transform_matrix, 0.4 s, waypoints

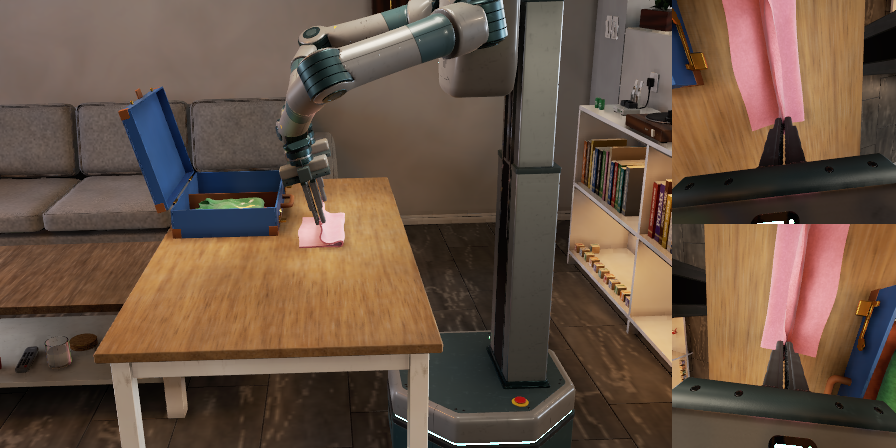R 477 -59 76, -25 1 -97, 97 1 -25, 4. L 480 147 76, -25 0 -97, -97 0 25, 5. Base. Camera 441 2065 701, 0 -95 -32, -100 1 -2
right matrix: -0.004 0.968 -0.253 0.477 1.000 0.006 0.005 -0.059 0.007 -0.253 -0.968 0.076; gripper: 0.004
left matrix: 0.003 -0.968 -0.253 0.480 -1.000 -0.003 0.000 0.147 -0.001 0.253 -0.968 0.076; gripper: 0.005
base: 0.000 0.000 0.000

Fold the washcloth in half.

right matrix: -0.003 0.946 -0.323 0.506 1.000 0.006 0.007 -0.060 0.008 -0.323 -0.946 0.047; gripper: 0.000
left matrix: 0.003 -0.949 -0.316 0.509 -1.000 -0.002 -0.004 0.147 0.003 0.316 -0.949 0.047; gripper: 0.004
